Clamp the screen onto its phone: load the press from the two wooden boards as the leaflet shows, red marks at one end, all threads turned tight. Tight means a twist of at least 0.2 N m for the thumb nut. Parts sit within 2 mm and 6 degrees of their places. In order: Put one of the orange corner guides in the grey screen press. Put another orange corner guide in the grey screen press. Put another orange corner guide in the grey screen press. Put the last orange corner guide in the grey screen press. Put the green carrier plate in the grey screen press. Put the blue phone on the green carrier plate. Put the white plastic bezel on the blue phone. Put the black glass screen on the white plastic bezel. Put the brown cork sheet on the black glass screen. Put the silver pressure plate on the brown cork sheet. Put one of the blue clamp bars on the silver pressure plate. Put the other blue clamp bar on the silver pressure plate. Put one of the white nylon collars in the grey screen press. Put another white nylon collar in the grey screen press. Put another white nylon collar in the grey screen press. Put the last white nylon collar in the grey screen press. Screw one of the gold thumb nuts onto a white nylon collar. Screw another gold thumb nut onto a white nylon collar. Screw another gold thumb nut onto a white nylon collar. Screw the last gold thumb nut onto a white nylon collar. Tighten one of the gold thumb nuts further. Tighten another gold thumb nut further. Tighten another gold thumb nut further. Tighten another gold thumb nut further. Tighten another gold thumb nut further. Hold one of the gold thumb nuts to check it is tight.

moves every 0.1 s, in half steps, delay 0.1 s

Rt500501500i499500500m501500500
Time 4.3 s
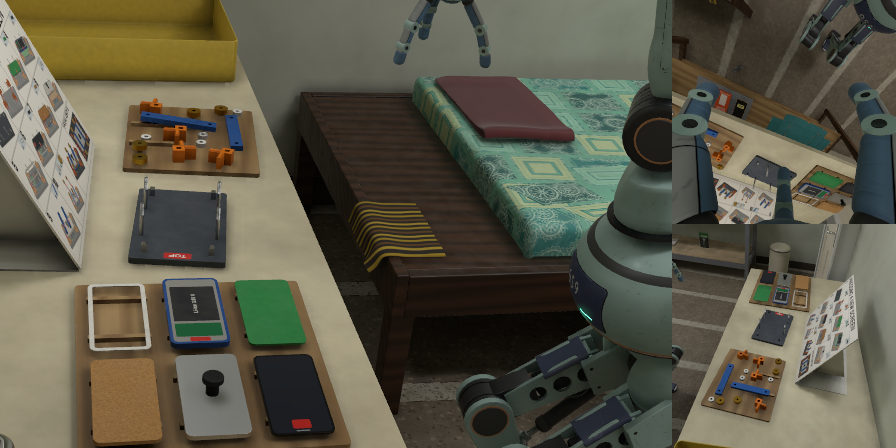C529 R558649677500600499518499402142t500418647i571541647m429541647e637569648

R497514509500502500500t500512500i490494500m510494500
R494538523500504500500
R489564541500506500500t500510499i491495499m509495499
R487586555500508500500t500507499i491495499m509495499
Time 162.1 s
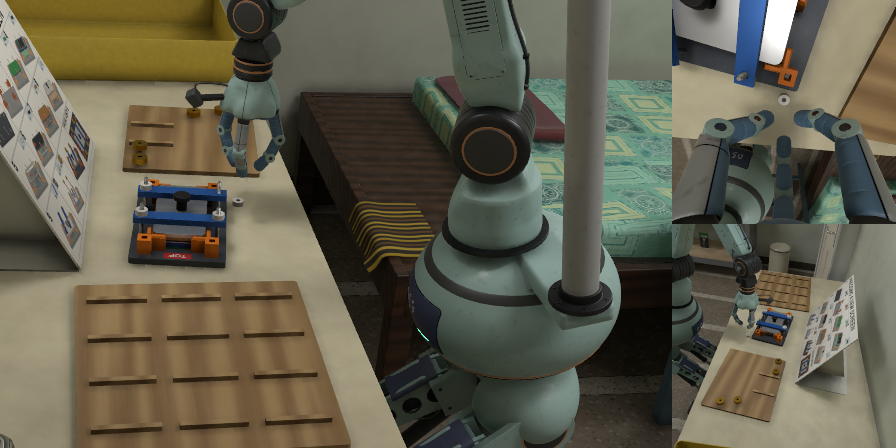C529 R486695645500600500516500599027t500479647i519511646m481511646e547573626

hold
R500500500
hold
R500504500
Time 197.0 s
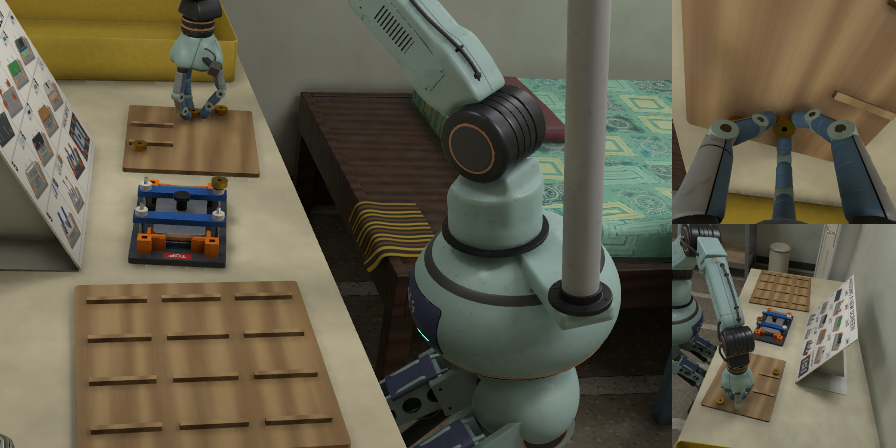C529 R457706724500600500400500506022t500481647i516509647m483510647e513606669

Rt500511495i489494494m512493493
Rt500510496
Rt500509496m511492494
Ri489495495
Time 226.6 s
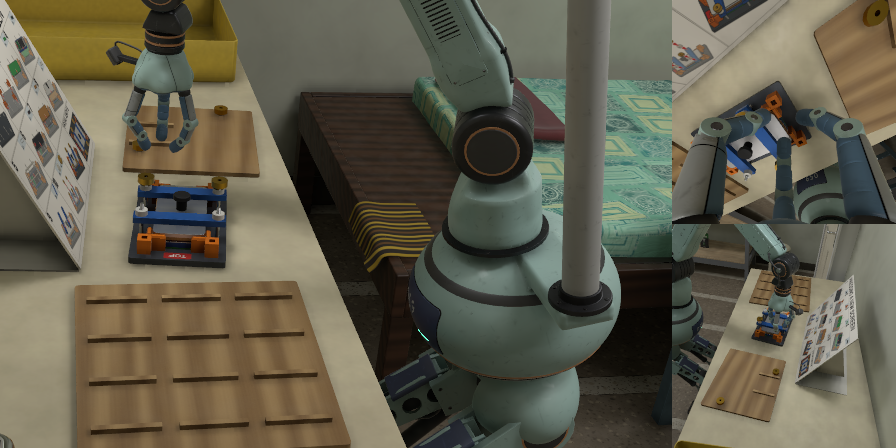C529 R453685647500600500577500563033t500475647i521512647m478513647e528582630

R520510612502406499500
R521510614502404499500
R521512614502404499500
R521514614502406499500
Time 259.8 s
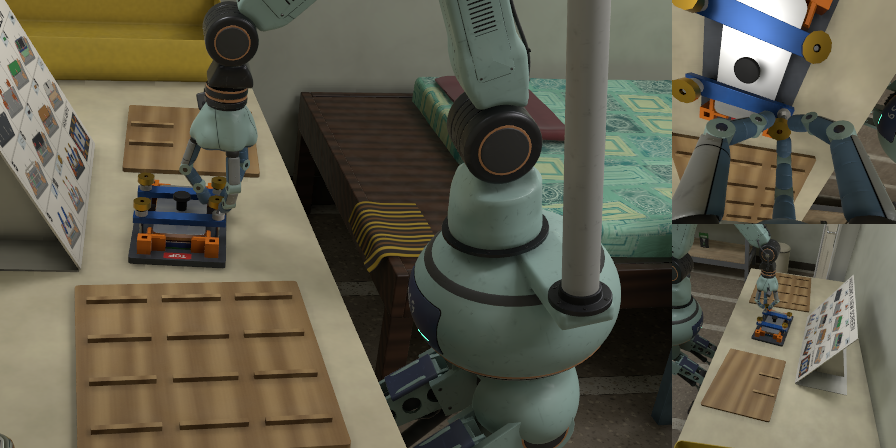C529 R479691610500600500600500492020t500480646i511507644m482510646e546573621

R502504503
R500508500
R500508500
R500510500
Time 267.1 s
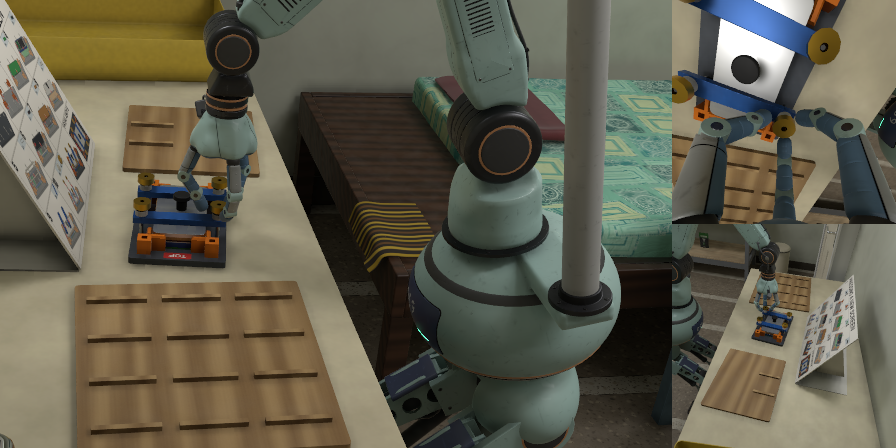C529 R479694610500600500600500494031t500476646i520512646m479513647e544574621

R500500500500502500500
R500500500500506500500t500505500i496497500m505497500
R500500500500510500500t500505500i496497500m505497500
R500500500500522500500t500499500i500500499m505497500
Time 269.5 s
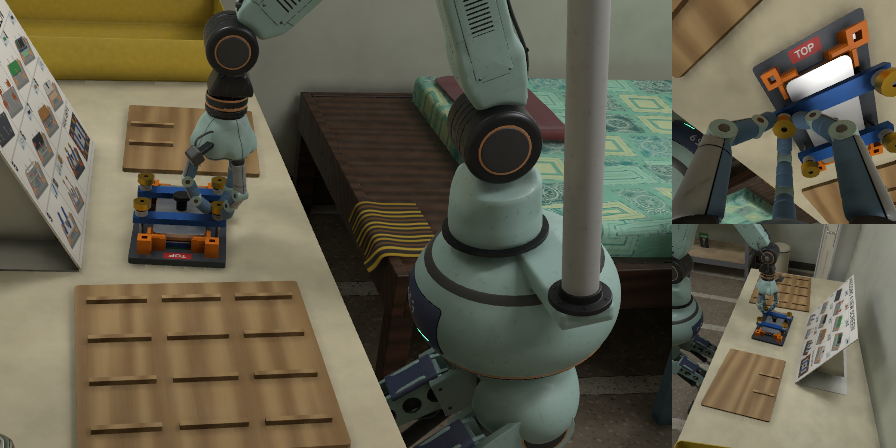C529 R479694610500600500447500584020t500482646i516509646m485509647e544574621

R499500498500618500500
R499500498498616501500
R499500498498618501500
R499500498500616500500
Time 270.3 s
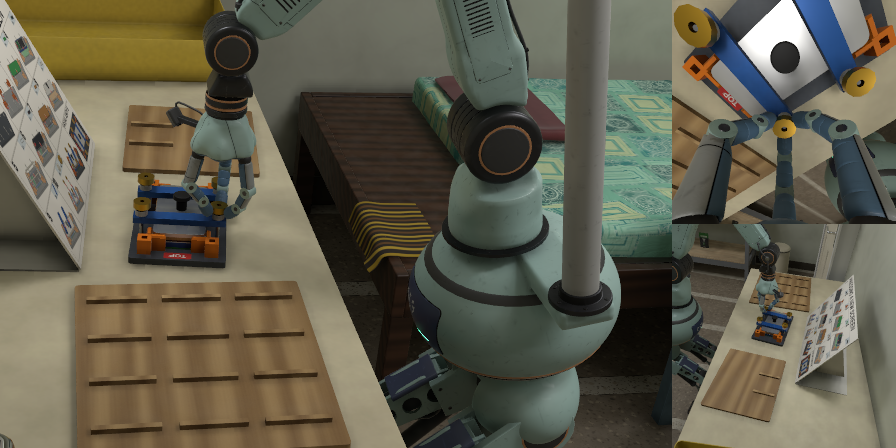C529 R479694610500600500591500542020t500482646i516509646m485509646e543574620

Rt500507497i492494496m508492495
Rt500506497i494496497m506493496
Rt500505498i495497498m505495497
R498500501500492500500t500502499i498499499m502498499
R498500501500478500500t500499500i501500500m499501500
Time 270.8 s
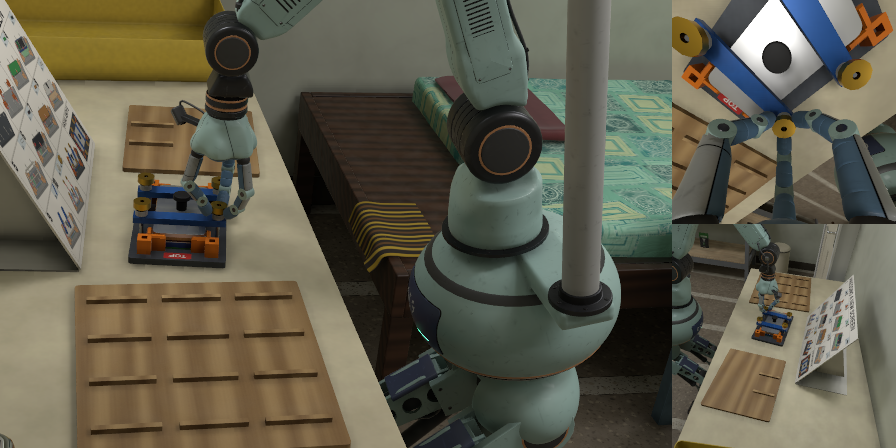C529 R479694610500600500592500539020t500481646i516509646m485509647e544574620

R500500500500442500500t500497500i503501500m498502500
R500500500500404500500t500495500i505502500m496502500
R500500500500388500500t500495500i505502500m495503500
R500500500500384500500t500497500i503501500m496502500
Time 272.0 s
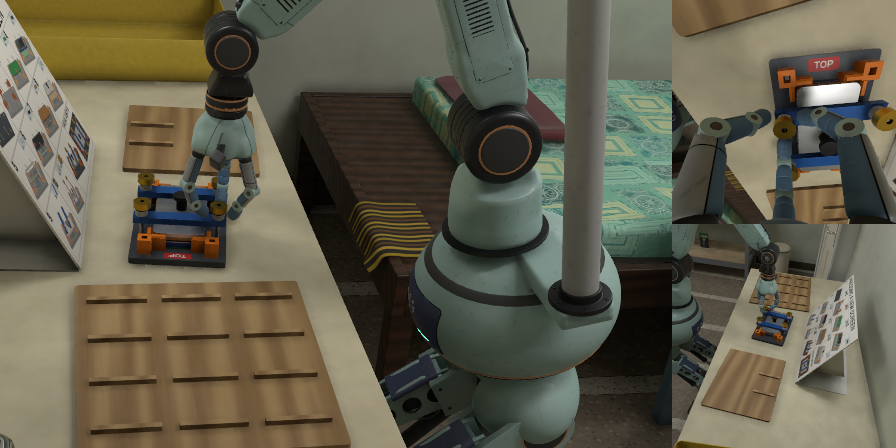C529 R479694610500600500409500542033t500475647i521512647m479513647e544574621

R500500500500384500500
R500500500500384500500
R500500500500384500500
R500500500500384500500
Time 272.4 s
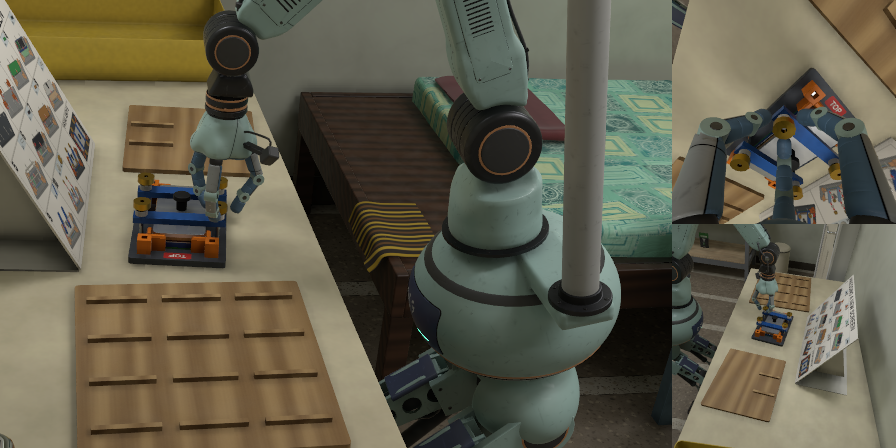C529 R479694610500600500410500457033t500475647i521512647m479513647e544574621

R500500500500384500500
R500500500502386499500
R500500500503386501500
R500500500500384500500
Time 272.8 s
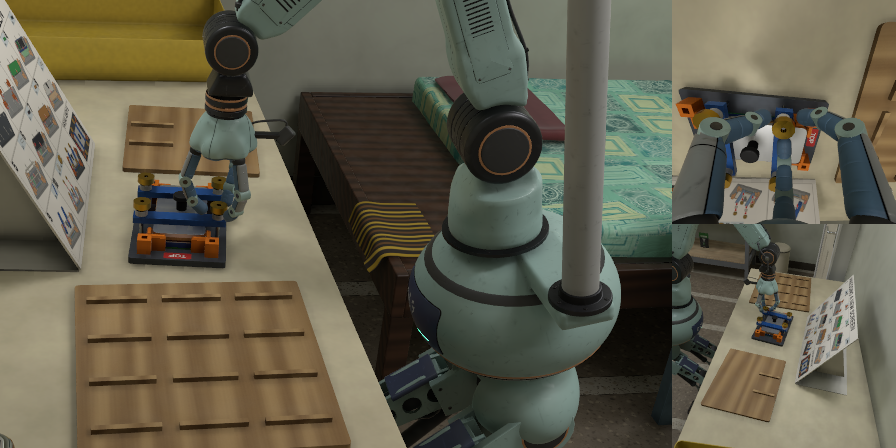C529 R479694610500600500477500403033t500475647i521512647m479513647e544574621

R500500500500384500500
R500500500500382500500
R500500500500384500500
R500500500500382500500
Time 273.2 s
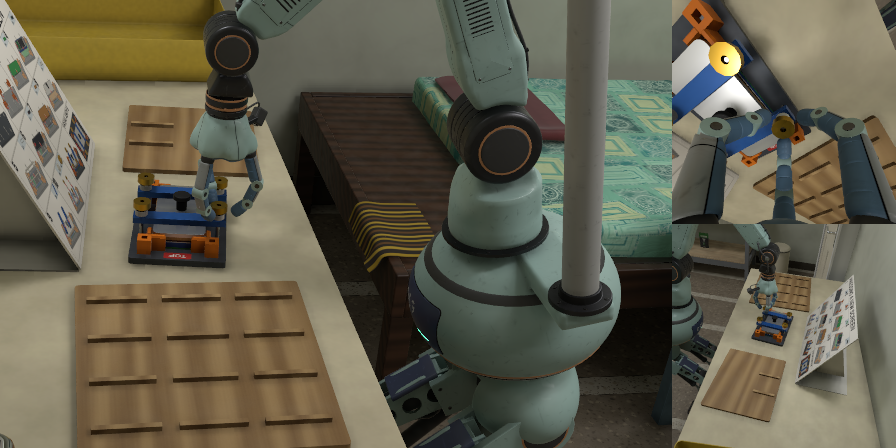C529 R479694610500600500561500420033t500475647i521512647m479513647e544574621

R500500500501384502500
R500500500501390502500
R500500500502432499500
R500500500502476499500
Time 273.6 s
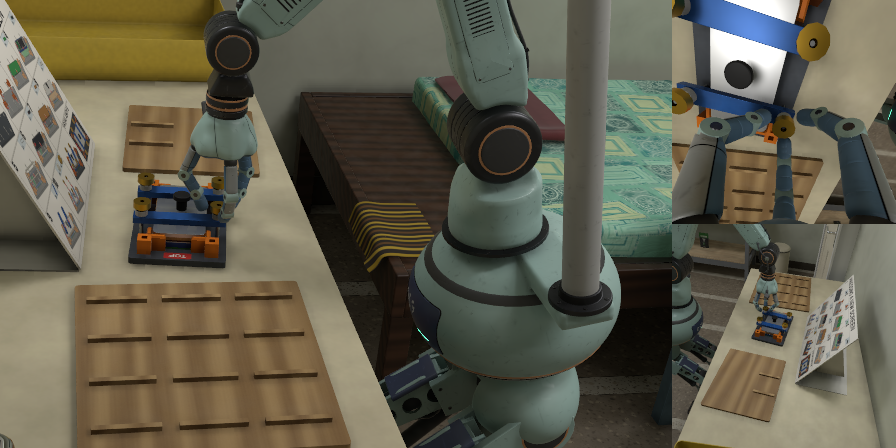C529 R479694610500600500599500489033t500475647i521512647m479513647e544574621

R500500500500496500500
hold
R500500500t500505500i496498500m505497500
R500500500500502500500
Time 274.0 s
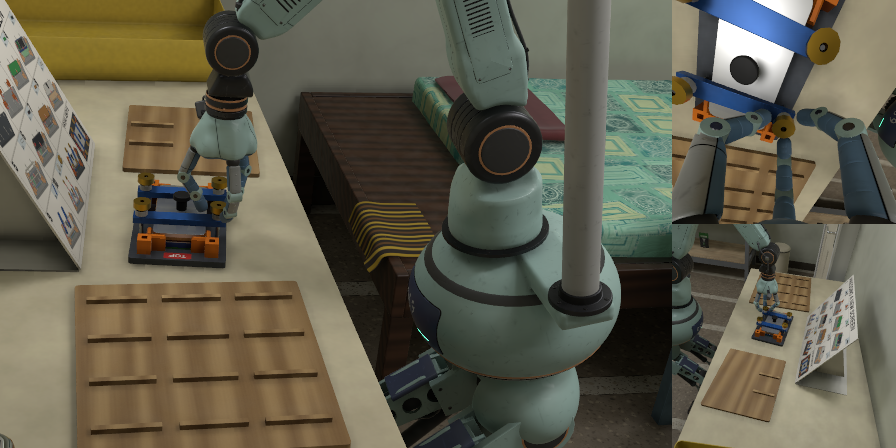C529 R479694610500600500600500493033t500475647i521512647m479512647e544574621

R500500500500506500500t500505500i496497500m505497500
R500500500500512500500t500505500i496497500m505497500
R500500500500522500500t500501500i496497500m505497500
R500500500500558500500t500501499i498499499m502498499
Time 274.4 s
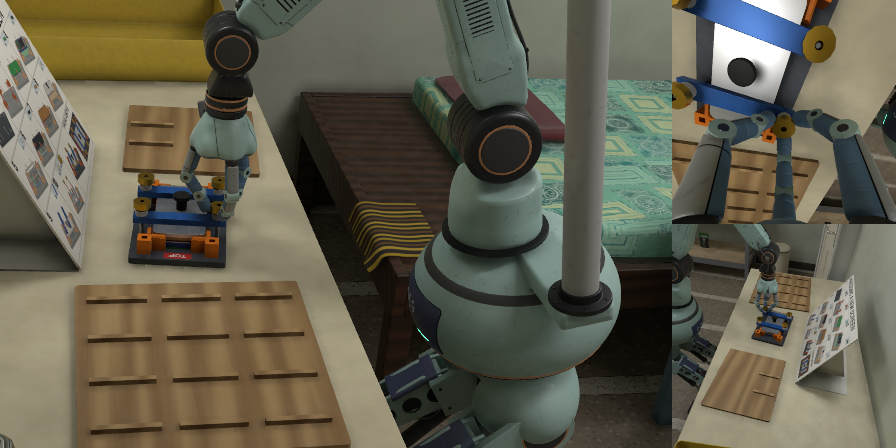C529 R479694610500600500599500486022t500481647i517510647m484510647e544574621

R500500500500596500500t500505497i494497496m506496496
R500502500500614500500t500509496i490496495m509493494
R500500500500614500500t500510496i490495495m510492494
R500500500498616501500
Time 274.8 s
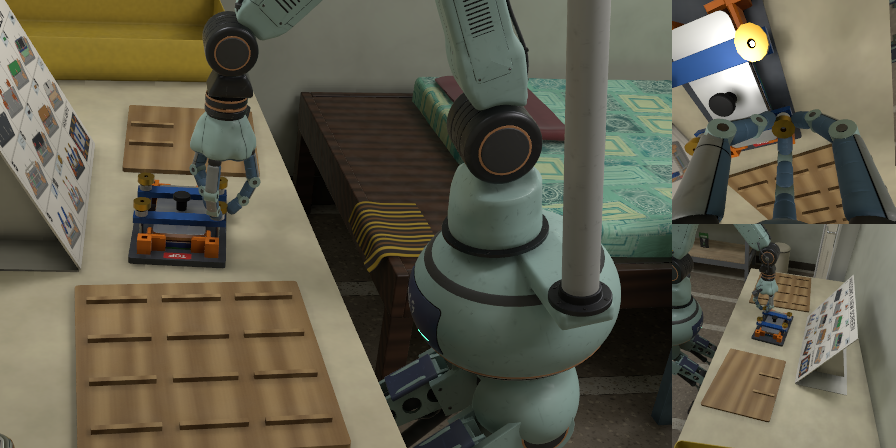C529 R479694610500600500566500425020t500481646i515509646m486510646e543574620

R500500500498618501500m509491494
R500498500500616500500
R500500500500614500500
R501500502500616500500
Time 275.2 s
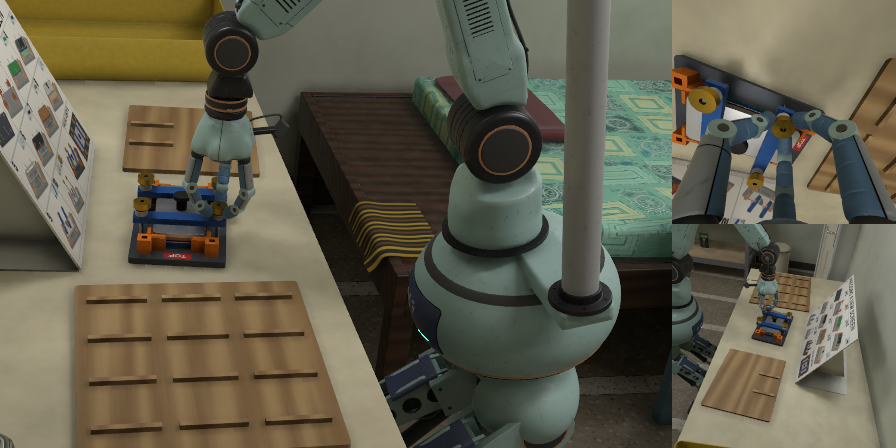C529 R479694610500600500485500401019t500481646i515509646m486509646e544574620

R501498502500618500500
R502500499498618501500
R502500499498616501500
R502498499497616499500
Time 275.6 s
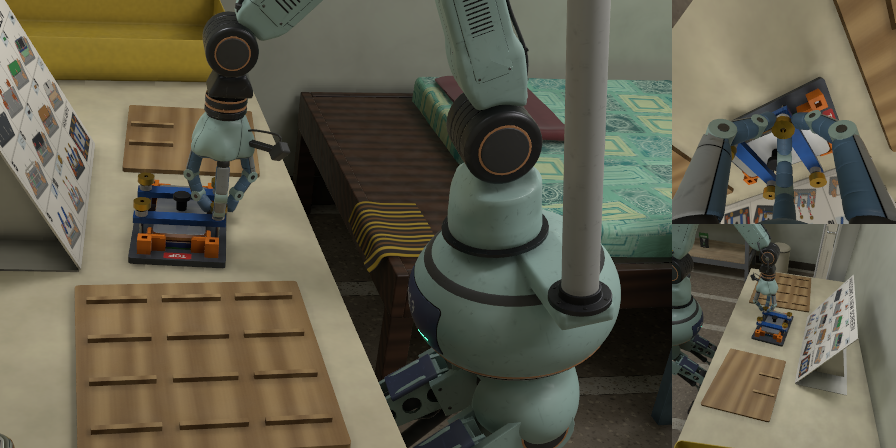C529 R479694610500600500414500449019t500482646i515509646m485510647e544574620

R502500499497618499500
R502500499500618500500i493493496m510490494
R502500499500614500500
R502500499500616500500
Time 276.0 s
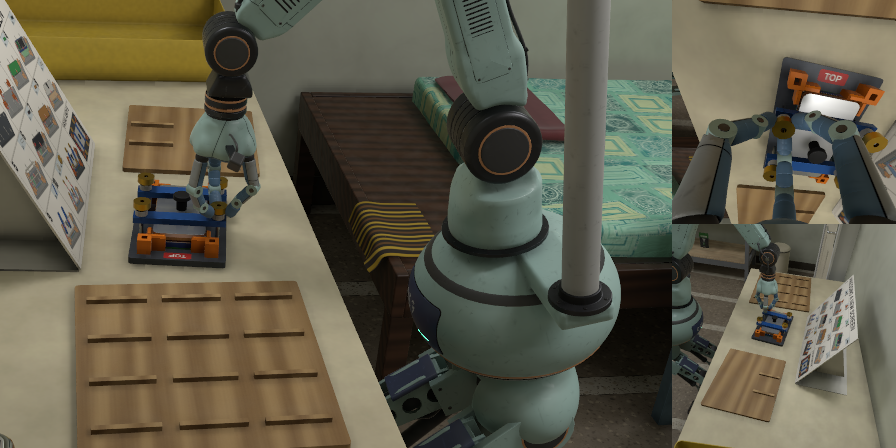C529 R479694610500600500406500535019t500482646i515510646m485510647e543574620

R502498499500618500500
R502500499498618501500
R502500499498614501500
R501498497500616500500
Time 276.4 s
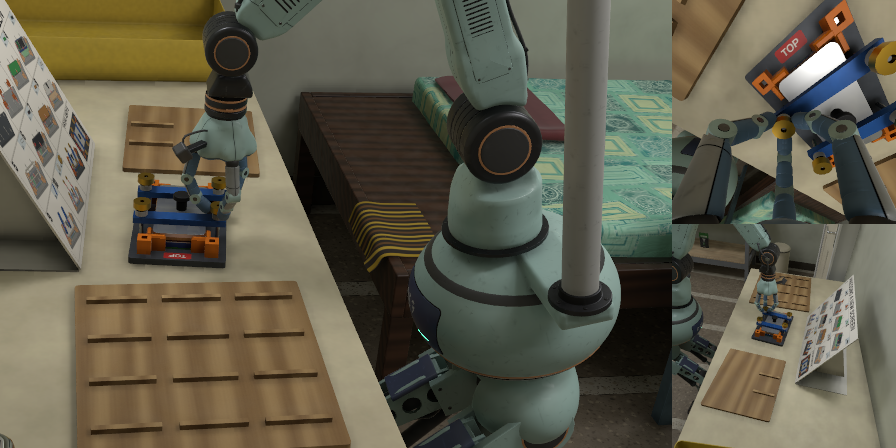C529 R479694610500600500467500595019t500482646i515509646m485509646e543574621

R501500497500616500500
R501500497500618500500
R501498497498618501500
R499500498498614501500
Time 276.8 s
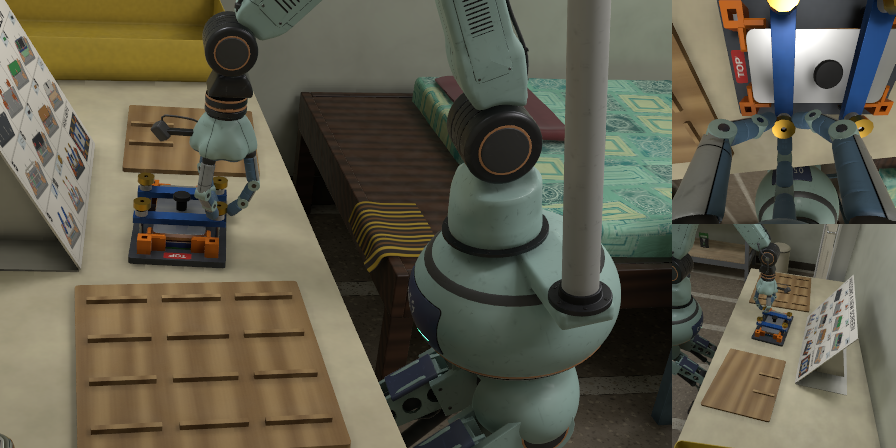C529 R479694610501600500553500585019t500482646i516509646m486510646e543574620

R499500498500606500500
R499498498500568500500
hold
hold
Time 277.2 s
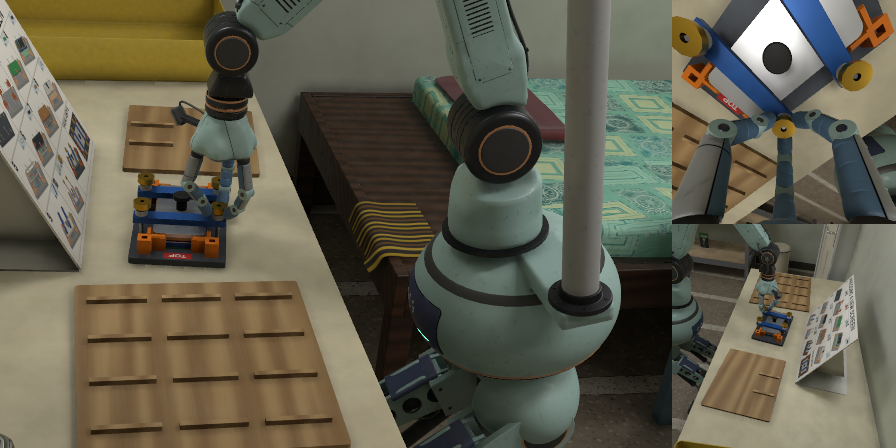C529 R479694610500600500593500538019t500482646i516509646m486509646e544574621

Rt500507497i494496497m507490495
Rt500504498i497498498m504494497
R499500498500492500500t500501499i499499499m502498499
R499500498500478500500t500499500i501500500m499501500
R500500500500442500500t500497500i502501500m497501500
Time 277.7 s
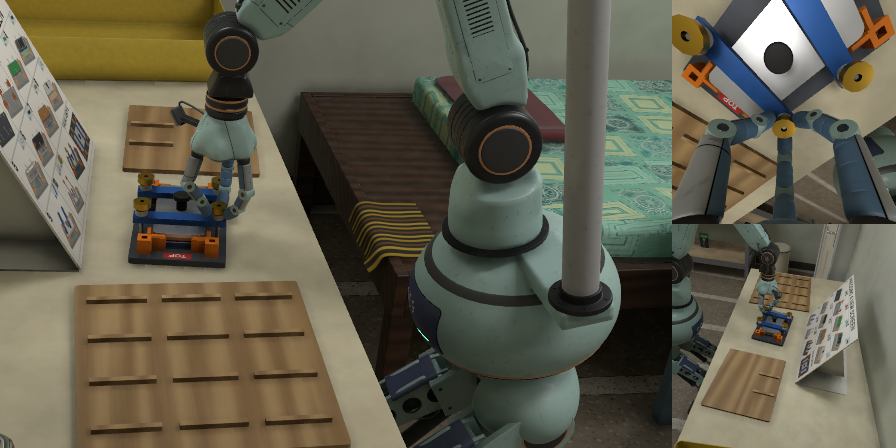C529 R479694610500600500591500542021t500481646i517510646m485510647e543574621

R500500500500404500500t500495500i504501500m496502500
R500500500502386499500
R500500500502384499500t500498500m497502500
R500500500500382500500i501501500m497501500
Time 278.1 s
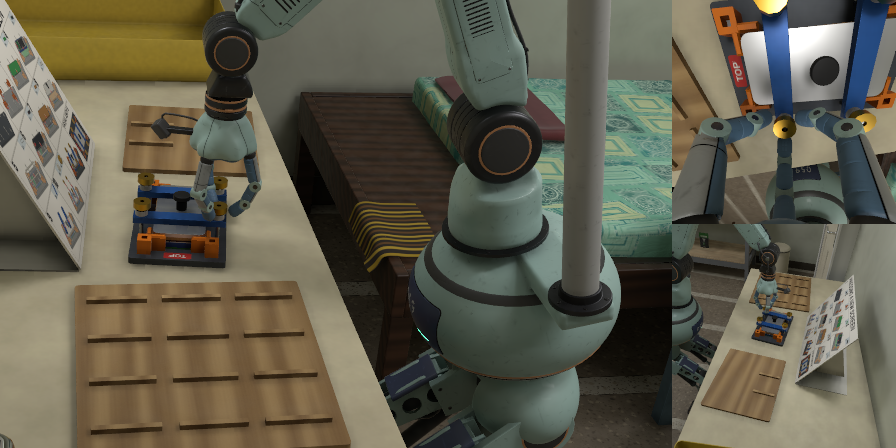C529 R479694610501600500540499592030t500476646i520511646m481512647e543574620

R500500500500386500500
R500500500500382500500t500499500
R500500500500382500500
R501500502500386500500
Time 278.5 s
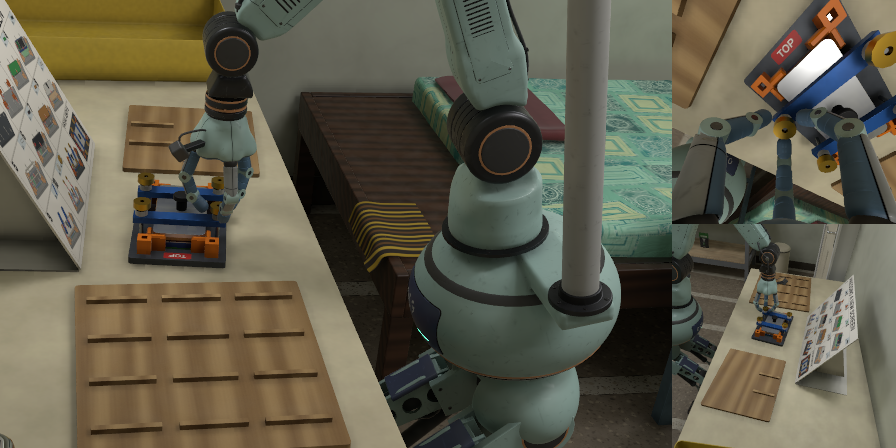C529 R479694610500600500455500589032t500476646i521512646m479512647e543574620

R500500500500384500500
R500500500500382500500
R500500500502384499500
R500500500502384499500
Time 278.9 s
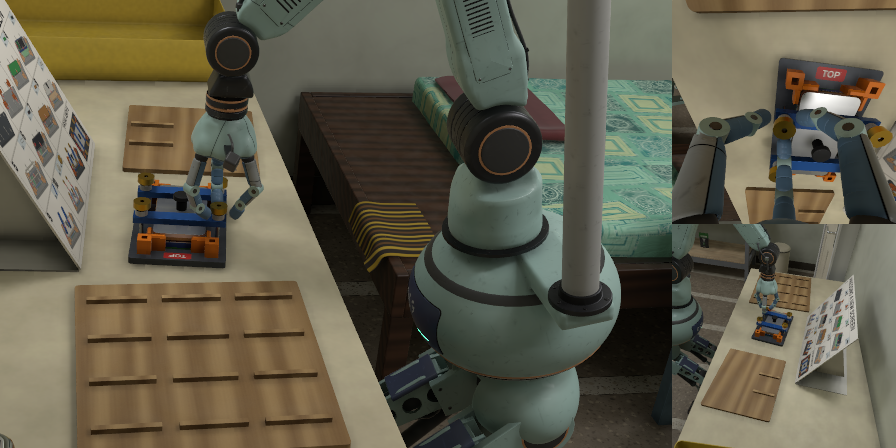C529 R479694610500600500402500522033t500475646i521512646m479512647e544574621

R500500500500384500500
R500500500500382500500
R500500500500382500500
R500500500502386499500
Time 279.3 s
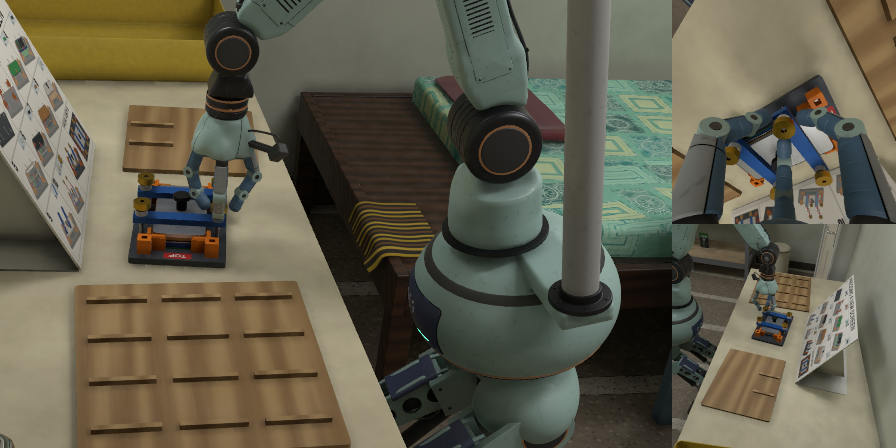C529 R479694610500600500422500438033t500475646i521512646m479512647e544574621

R500500500502384499500
R500500500500382500500
R500500500500384500500
R500500500500384500500
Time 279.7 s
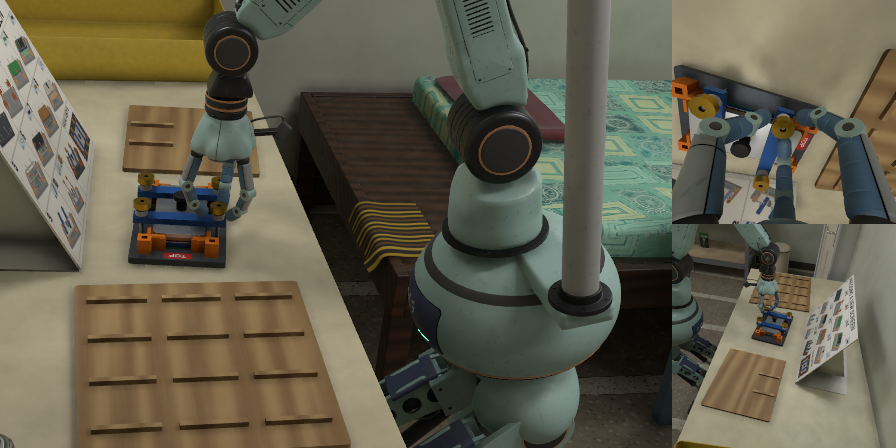C529 R479694610500600500497500400033t500475646i521512646m479512647e543574621

R500500500500382500500
R500500500501382502500
R500500500501384502500
R500500500502382499500
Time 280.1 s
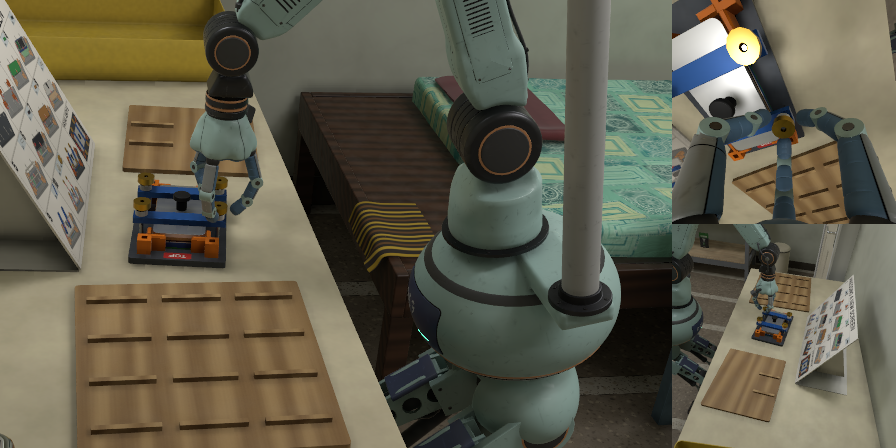C529 R479694610500600500576500435033t500475646i521512646m479512647e544574621

R500500500502392499500
R500500500500434500500
R500500500500476500500
hold
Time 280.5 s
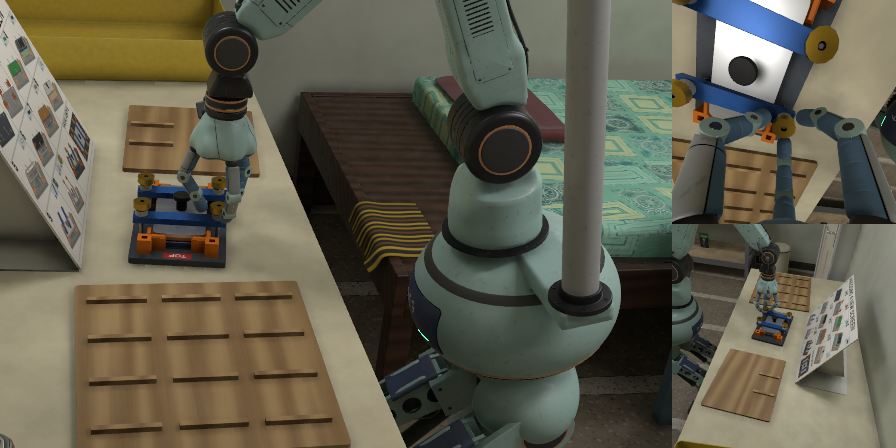C529 R479694610500600500600500492033t500475646i521512646m479512647e543574620

hold
R500500500500502500500t500504500i496498500m504497500
R500500500500506500500
R500500500500512500500t500504500i496498500m504497500
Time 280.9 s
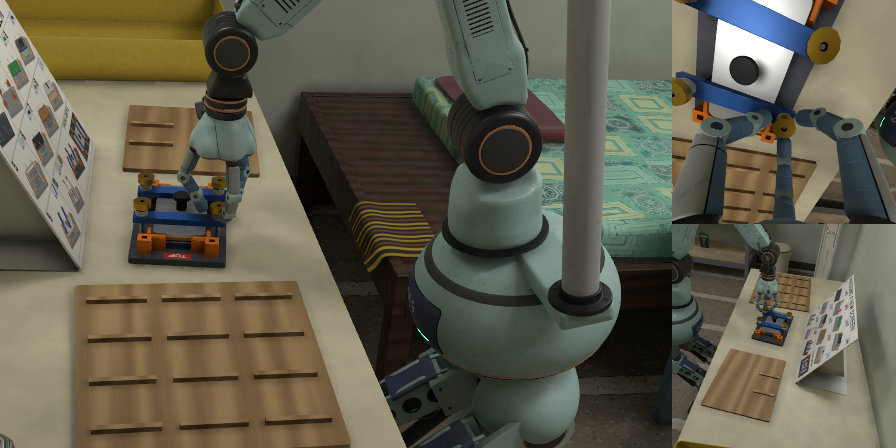C529 R479694610500600500600500492029t500477646i519511646m481511647e543574620

R500500500500522500500t500504500i496498500m505497500
R500500500498558501500t500504500i501500500m505498500
R500500500498596501500t500499500i501500500m505497500
R500500500500614500500t500502499i495497498m503497498
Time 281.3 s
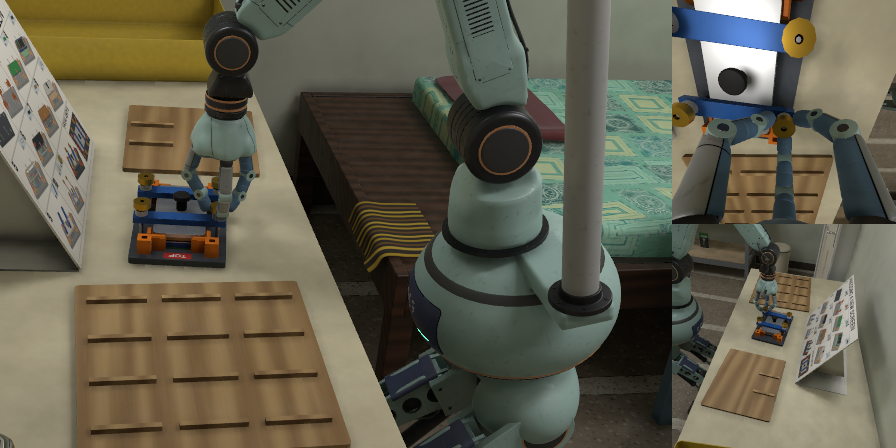C529 R479694610500600500591500459022t500481647i518510647m485510647e543574620

R500500500500614500500t500506497i491495496m506493495
R498502501500614500500t500510496i488493494m509491493
R499500503500618500500i491495495
R501500502500616500500
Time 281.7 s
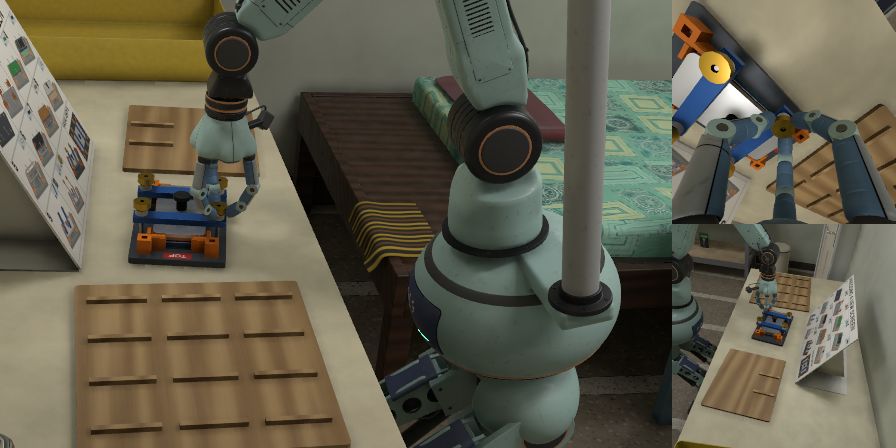C529 R479694610500600500528500404019t500481646i515509646m486510646e543574620

R501500502500618500500i492494496m509491494
R501500502498614501500m509490494
R501500502498618501500
R503500501499616498500
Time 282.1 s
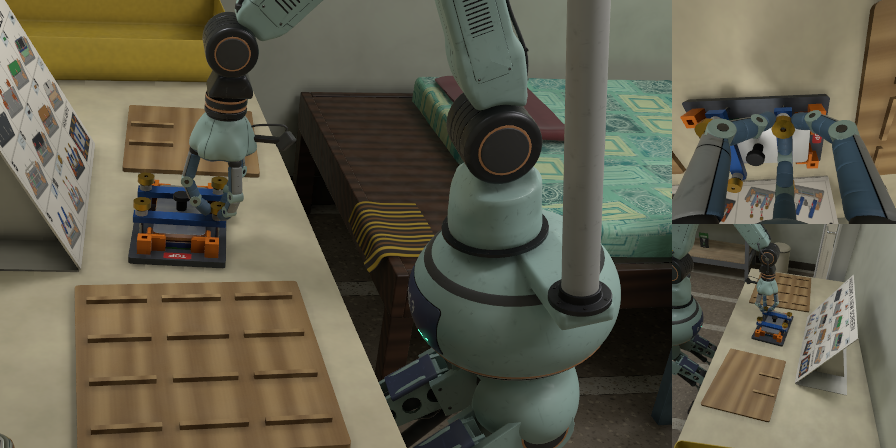C529 R479694610500600500443500418019t500481646i515509645m486510646e543574620

R502500499499614498500
R503500501500616500500
R503500501500618500500
R502500499498618501500
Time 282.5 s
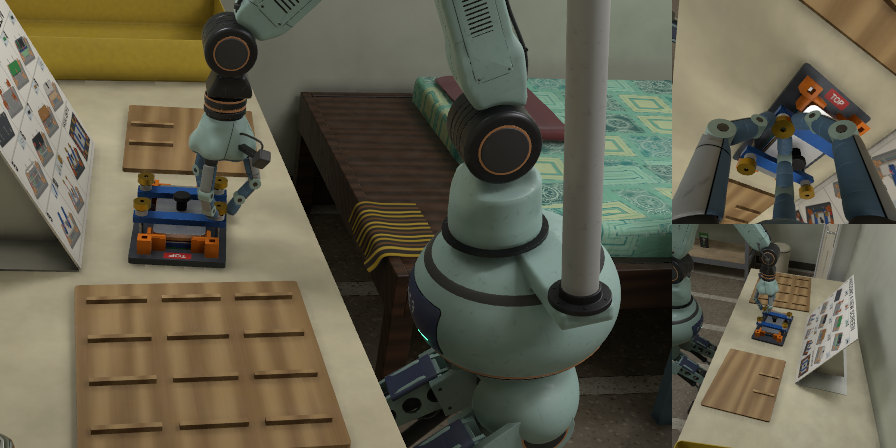C529 R479694610500600500400500492019t500481646i514509646m485510646e543574620

R502500499498616501500i493493496m508489494
R503500498500618500500
R503500498500616500500
R502500499498614501500
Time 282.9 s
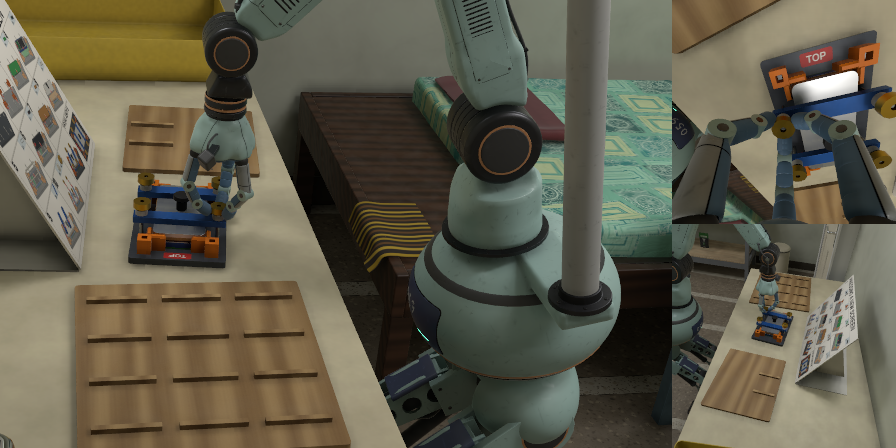C529 R479694610500600500430500571019t500481646i514509646m485510646e543574620

R502500499498618501500
R501500497500618500500
R501500497500618500500
R501500497498616501500i493494497
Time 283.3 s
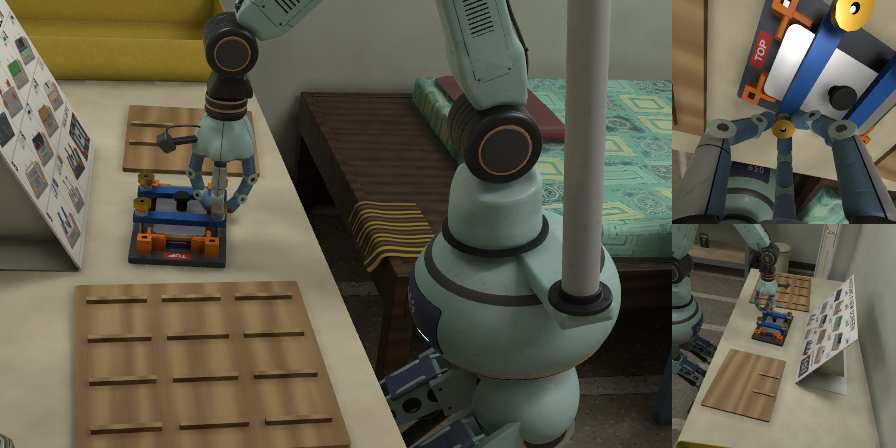C529 R479694610500600500511500599019t500481646i515509646m485509646e543574620

R501500497498616501500
R499500496500618500500
R498500497500608500500
R499500498500566500500
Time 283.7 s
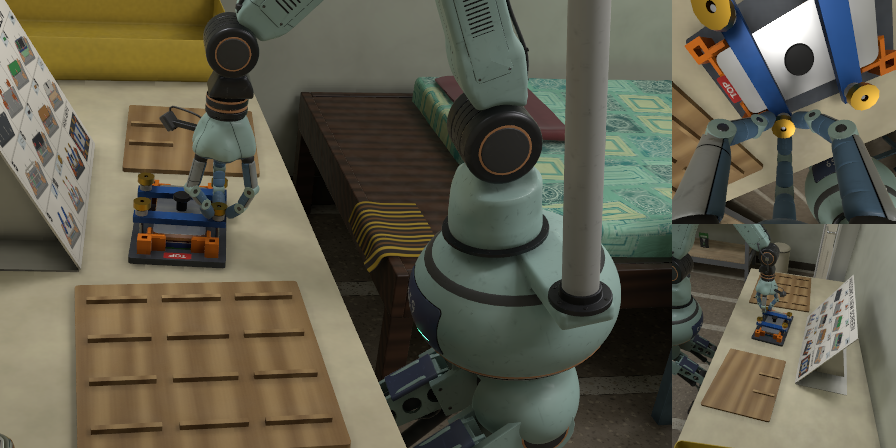C529 R479694610500600500584500555020t500481646i515509646m486509646e543574620

hold
Ri493495496m507488495
Rt500507497i494495497m506489496
Rt500508496i493495496m507489495
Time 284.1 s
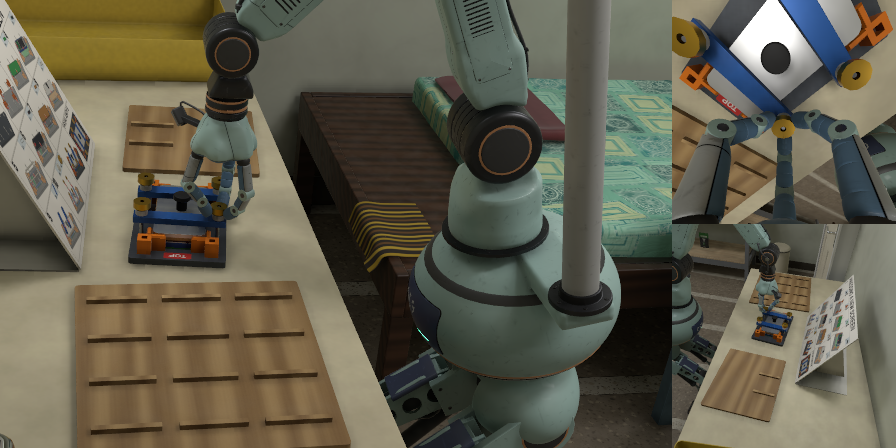C529 R479694610500600500593499538020t500481646i515509646m485509646e543574620

Rt500506497i495496497m506493496
Rt500502499i498499499m502497499
R497498499t500499500i501501500m499501500
Rt500497500i503502500m497501500
Rt500496500i504502500m496501500
Rt500497500
hold
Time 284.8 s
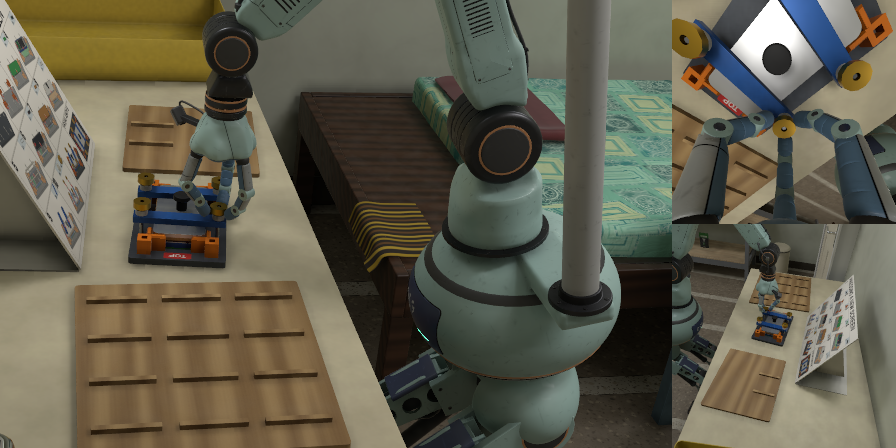C529 R479694610500600500592500538026t500478646i518511646m483511647e543574620

Rm497501500
Rt500499500i501501500
hold
R500498500500494500500
R500494500500458500500
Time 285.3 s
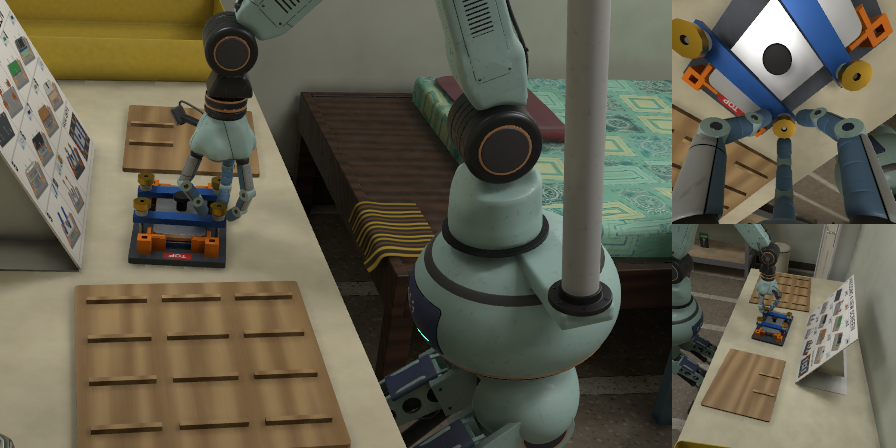C529 R479694610500600500592500539032t500476646i520512646m479512647e543574620

R500488500500418500500
R500484500500400500500
R500482500500396500500
R499482503500396500500
